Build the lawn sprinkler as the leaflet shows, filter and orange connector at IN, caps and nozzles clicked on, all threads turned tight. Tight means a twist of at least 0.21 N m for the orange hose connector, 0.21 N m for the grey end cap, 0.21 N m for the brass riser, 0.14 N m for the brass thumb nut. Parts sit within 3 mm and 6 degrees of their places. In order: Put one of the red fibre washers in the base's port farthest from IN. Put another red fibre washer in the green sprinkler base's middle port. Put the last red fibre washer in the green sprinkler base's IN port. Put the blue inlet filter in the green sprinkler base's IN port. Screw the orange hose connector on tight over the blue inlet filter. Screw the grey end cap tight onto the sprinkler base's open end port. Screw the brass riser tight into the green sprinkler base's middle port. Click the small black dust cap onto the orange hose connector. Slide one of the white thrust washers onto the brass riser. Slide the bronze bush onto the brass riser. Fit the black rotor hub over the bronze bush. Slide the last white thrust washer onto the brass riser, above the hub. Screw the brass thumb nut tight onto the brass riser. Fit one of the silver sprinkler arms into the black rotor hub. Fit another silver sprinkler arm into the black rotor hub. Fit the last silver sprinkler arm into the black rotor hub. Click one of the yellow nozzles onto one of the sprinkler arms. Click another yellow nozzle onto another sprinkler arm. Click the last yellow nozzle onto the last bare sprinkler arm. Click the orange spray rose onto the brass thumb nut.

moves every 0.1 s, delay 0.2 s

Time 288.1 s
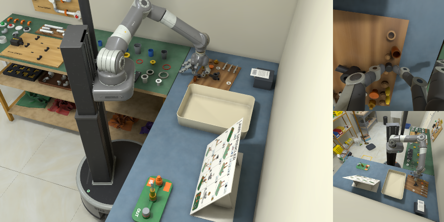C545 R557848680504599510408500539017t500479676i530621660m500520678r470624658e468732681

R500491500i500496503r500492506
R500484499i500498501r500492506
R500481499m500479491r500492505
R500487500i500498501r500492505
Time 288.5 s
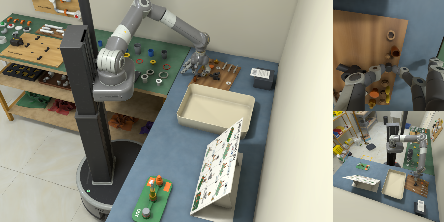C545 R557846680504599510408500539016t500480675i530611669m500519677r470614665e467730681

Ri500495503r500493504
Ri500494503r500493504
hold
Ri500496502r500495503
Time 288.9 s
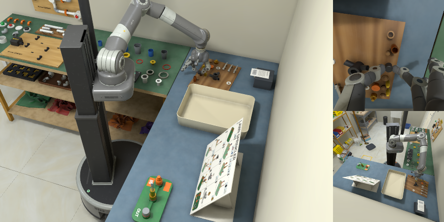C545 R557841680504599510408500539015t500480675i530608670m500519678r470605671e466727680

Ri500495503r500496502
hold
hold
R499500500
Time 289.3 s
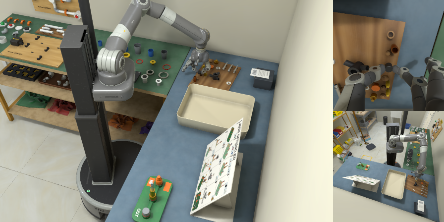C545 R557841680504599510408500539015t500480675i530601674m500519678r470599675e466727680

Rt500513495r500499500
hold
hold
R500493497i500500499r500498501e496499501
